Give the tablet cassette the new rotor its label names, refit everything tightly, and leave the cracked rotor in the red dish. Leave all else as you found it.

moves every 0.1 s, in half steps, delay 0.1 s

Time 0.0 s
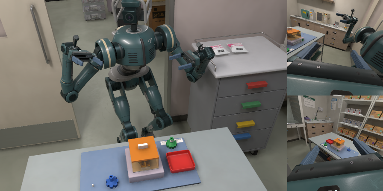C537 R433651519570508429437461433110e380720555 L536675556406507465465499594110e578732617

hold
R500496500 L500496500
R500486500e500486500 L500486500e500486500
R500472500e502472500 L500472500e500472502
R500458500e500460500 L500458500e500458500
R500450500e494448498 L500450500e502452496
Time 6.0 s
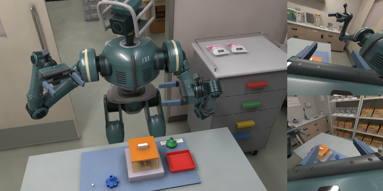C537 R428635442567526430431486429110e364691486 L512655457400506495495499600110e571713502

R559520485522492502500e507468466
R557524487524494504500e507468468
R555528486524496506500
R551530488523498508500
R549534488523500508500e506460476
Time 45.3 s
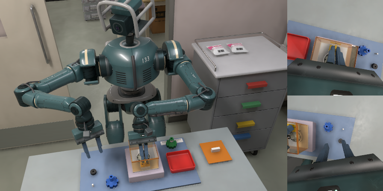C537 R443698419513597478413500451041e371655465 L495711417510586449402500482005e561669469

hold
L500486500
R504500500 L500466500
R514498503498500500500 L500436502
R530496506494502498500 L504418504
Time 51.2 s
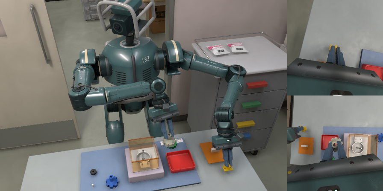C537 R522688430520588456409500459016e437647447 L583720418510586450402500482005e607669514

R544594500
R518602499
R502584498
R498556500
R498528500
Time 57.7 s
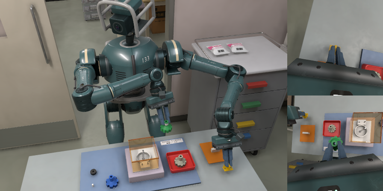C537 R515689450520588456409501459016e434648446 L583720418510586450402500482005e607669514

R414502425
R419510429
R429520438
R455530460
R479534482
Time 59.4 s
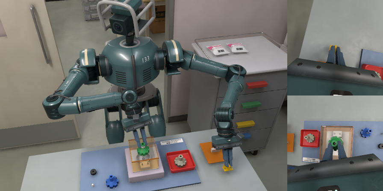C537 R491700429520588456409501459016e406657447 L583720418510586450402500482005e607669514

hold
R500510500
R500524500e502502500
R500538500e498512500 Le500502500
R500542500
R500540500
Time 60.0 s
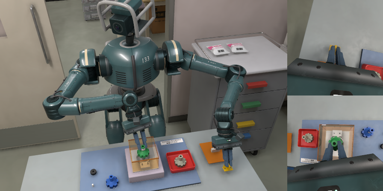C537 R491704429520588456409500459016e406658447 L583720418510586450402500482005e607669514

R500532500
R500524500
R500520500
hold
hold
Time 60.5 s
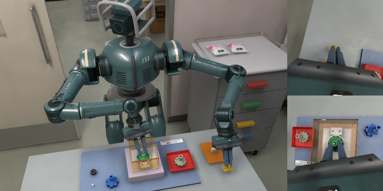C537 R491712429520588456409500459016e406663447 L583720418510586450402500482005e607669514

R500504500500500500500
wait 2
R500502500500500500516 L486494499
L470484500
R500500500 L444470501
R500496500 L424458502
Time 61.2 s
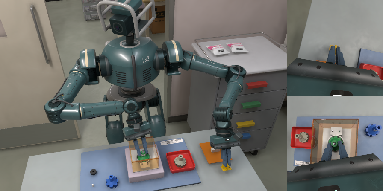C537 R491712429520587456409500459026e406663447 L580719417510586449402500482005e607669513

R500482500 L409452503
R498464500 L405450502e476486450
R496434500502500500500 L404450502
R486416497504498502516 L404448502
R452434492511494507500 L404450502
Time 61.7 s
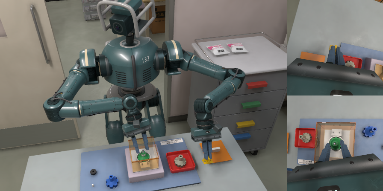C537 R491705429520588456409500459032e405659447 L557707418510586449402500482005e601666502

R415466485519490512500 L405450502
R391490479525488514500 L402456502
R387500479527486514500 L400460502
R389502481527486516500 L398470502e435480439
R389504481527486516500 L396480502e430478442
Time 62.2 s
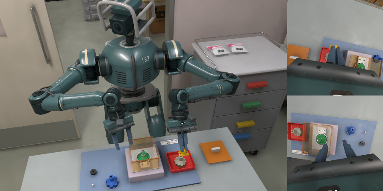C537 R470696425514595473413499451048e389655453 L532694418510586449402500482005e589663486

R389508481525486516500e449494530 L394488501e422484444
R391520481525488516500 L394494501
R407546484521490514500 L394504501
R429574488517492509500 L402516502
R458594493509494507500 L432546501
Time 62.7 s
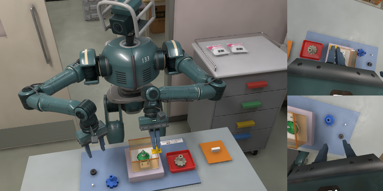C537 R443701421503600496419500441048e377655460 L504692418510586449402500482005e568659471

R482598497 L468574497500502502500
R498578500 L494574496
R500550500 L500550496
R500524500 L500522498
hold
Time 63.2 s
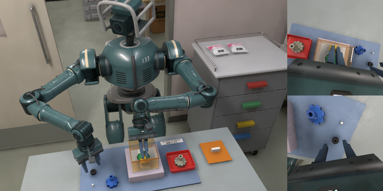C537 R437721420500600501421500439048e375663462 L495706417509586449402500482005e561666469

hold
hold
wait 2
R500508500500500500490 L500506500
R500518500 L500512502
R500528500 L500516502
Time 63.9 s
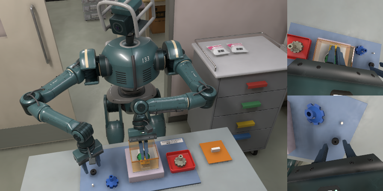C537 R437723420500600500421500439046e375664462 L495707417509586449402500482005e561667469

R500530500 L500516500
R500528500 L500514500
R500520500 L500514500
R500512500
hold
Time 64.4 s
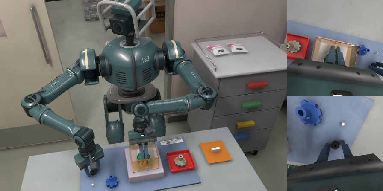C537 R437729420500600500421500439038e376667462 L495711418509586449402500482005e561669470

hold
R500500500500500500462
hold
hold
hold
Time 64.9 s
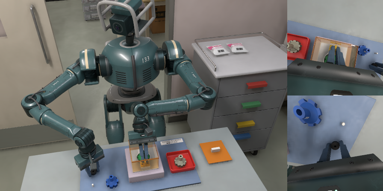C537 R437730420500600500421500439025e376667462 L495711418509586449402500482005e561669470

hold
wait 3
R500484500 L500502500500500500517
R500464500 L500500500
R500434498
R502412500e500460496 L500494500
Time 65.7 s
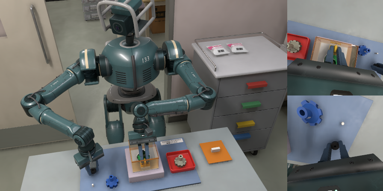C537 R437727420500600500421500439024e375666462 L495711417509586449402500482016e561669470

R508398501 L500482500
R518396503500496500500 L500462502
R542408507502490500500 L507434507
R569426512502484500500 L521416514500500500540
R591456515500482500500 L556436523500498500540
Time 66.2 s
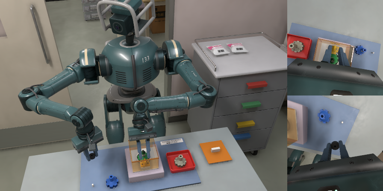C537 R441702420500600500422500437024e378656459 L495703418509586449402500483022e562665469

R603480516500480500500 L590470531502498500540
R609494517500478500500 L610494535502500500540
R611498517500476500500 L611500537502500500540
R609500519500476500500 L611502539500500498540
R607502519500478498500 L609502539500500498533
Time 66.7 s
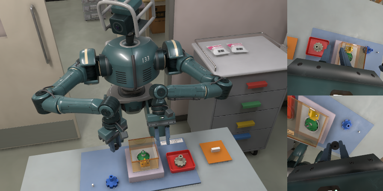C537 R467696424500600501436500423024e398653449 L517694426509586450402499482033e581662480

R603508516500480498500 L609500537502500500500
R591518513500482498500 L609500537
R557528509498488500500 L609500537
R524532504498494500500 L609502537
R504522500 L609504537
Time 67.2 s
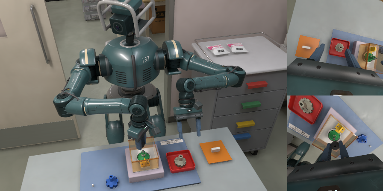C537 R491699428500600501449500414024e419654445 L546694436509586450402499482066e603663504

R500508500 L608508535
R500500500 L598532532502498500500
L580560527
L551588516
L523598508
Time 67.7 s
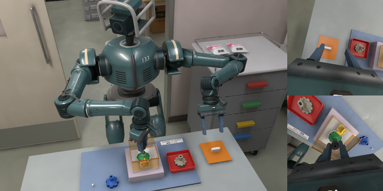C537 R491702429500600500450500413024e419655445 L572701445509587451402499482066e612661532

L506582502
L500554500
L500526500
hold
hold
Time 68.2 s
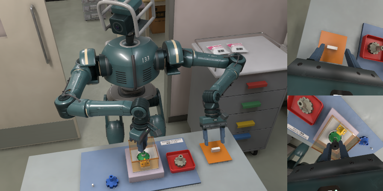C537 R491702428500600500450500413024e419655445 L575719446509587451402500482066e612664535

L498500500
R500502500
R500508500
R502516500
R502518500
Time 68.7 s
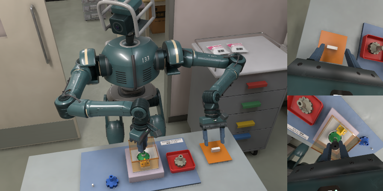C537 R491703428500600500450500413024e419655445 L575719446509587451402500481066e612664535

R502520500
R500518500
R500514500
R500508500
hold
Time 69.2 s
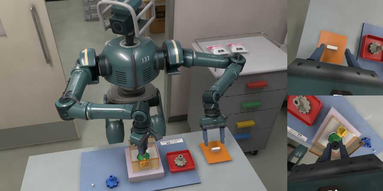C537 R491707428500600500450500413024e419657445 L575719446509587451402500481066e612664535

hold
R500506500500540500500e496496500
R500506500502580500500 Le500496498
R500506500502600500500
R500506500502600500500
R500506500502600500500
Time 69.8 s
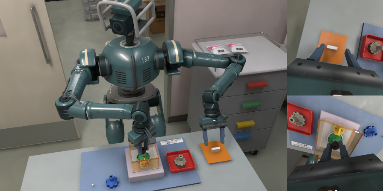C537 R491707428500600500418500443024e419657445 L575719446509587451402500481066e613664535

R500506500502602500500
R500506500502602500500
R500506500502602500500
R500506500502600500500
R500506500502600500500
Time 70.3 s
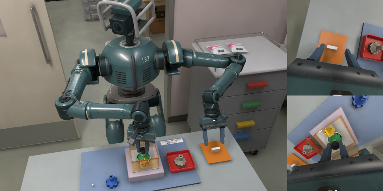C537 R491707428500600500404500528024e419657445 L575719446509587451402500481066e613664535

R500506500502602500500
R500506500502602500500
R500506500502602500500
R500506500502594500510
R502506500502562500509
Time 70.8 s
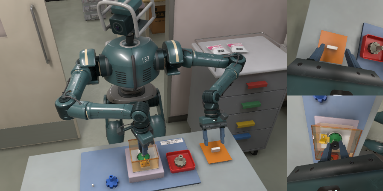C537 R491707428500600500462500592024e419657445 L575719446509587451402500481066e613664535

hold
hold
R500498500500494500500
R500498500500456500500
R500498500500412500500
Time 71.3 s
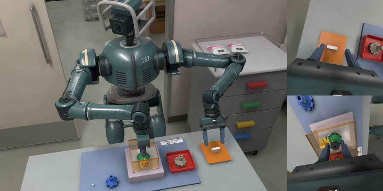C537 R491708429500600500486500599033e419658445 L575719446509587451402500481066e613664535

R500500500500390498500
R500500500500386498500
R498500500498386500500
R500500500498386500500
R500500500498386500500
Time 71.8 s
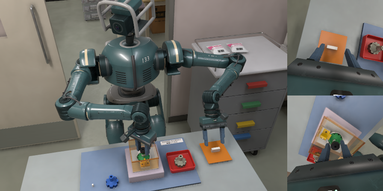C537 R491708428500600501414500551033e419657445 L575719446509587451402500481066e613664535

R500500500500386498500
R500500500500386498500
R500500500500386500500
R500500500498386500500
R500500500498386498500
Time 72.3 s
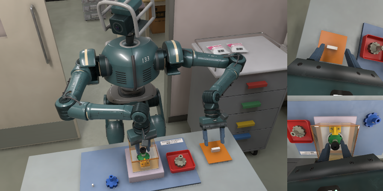C537 R491708428500600501412500453033e419658445 L575719446509587451402500481066e613664535

R500500500498386498500
R500500500500386500500
R500498500500384500500
R500498500500386500500
R500500500498386498500
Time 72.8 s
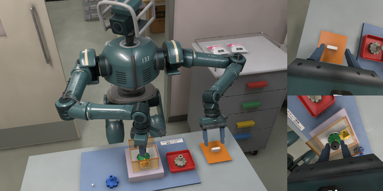C537 R491708429500600501494501400033e419657445 L575719446509587451402500481066e613664535

R500500500498386498500
R500500500500386500500
R500500500500386500500
R500500500500386500500
R500500500498386498500
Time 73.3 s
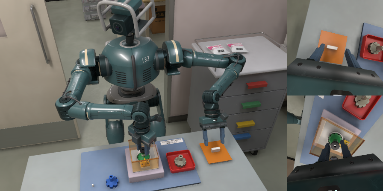C537 R491707429500600501582501443033e419657445 L575719446509587451402500481066e613664535

R500500500498386498500
R500500500500386500500
R500500500500386500500
R500500500498386500500
R500500500498386498500
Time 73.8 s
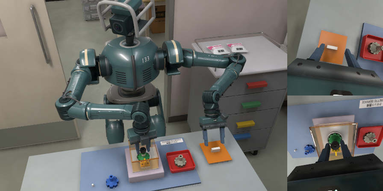C537 R491707429500600501592500540033e419657445 L575719446509587451402500481066e613664535

R500500500500392500500
R500500500500430500500
hold
hold
R500500500500500500467
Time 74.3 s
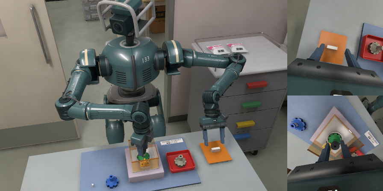C537 R491707429500600501543499590033e419657445 L575719446509587451402500481066e613664535

hold
hold
hold
R500500500500508500500
R500500500500546500500
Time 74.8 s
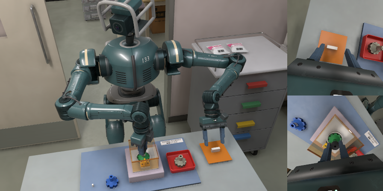C537 R491707429500600501543499590024e419657445 L575719446509587451402500481066e613664535

R500500500500588500500
R500500500502610500500
R500500500502614502500
R500500500502614502500
R500500500502614500500
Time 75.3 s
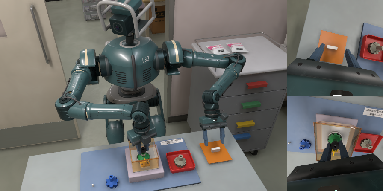C537 R491707429500600500592500540024e419658445 L575719446509587451402500481066e613664535

R500500500502614500500e500494498
R500500500502614500500
R500500500502614500500
R500500500502614502500
R500500500502614502500
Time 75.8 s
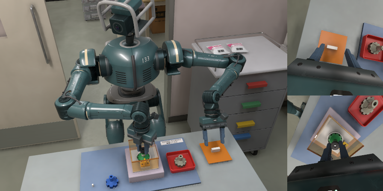C537 R491707429500600500582500443024e419657445 L575719446509587451402500481066e613664535

R500500500502614500500
R500500500502614500500
R500500500502616500500
R500500500502616500500
R500500500504614500500
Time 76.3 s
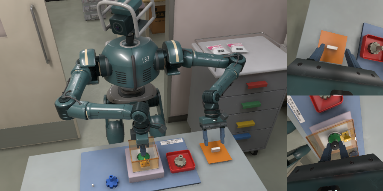C537 R491707429500600500494500400024e418657445 L575719446509587451402500481066e613664535

R500500500504614500500
R500500500502614500500
R500500500502614500500
R500500500502614500500
R500500500502614500500
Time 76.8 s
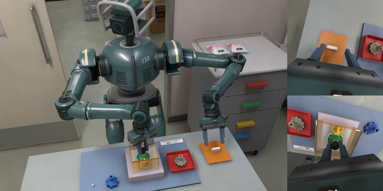C537 R491707429500600500412500453024e419657445 L575719446509587451402500481066e613664535

R500500500502614500500
R500500500502614500500
R500500500502616500500
R500500500502616500500
R500500500502614500500
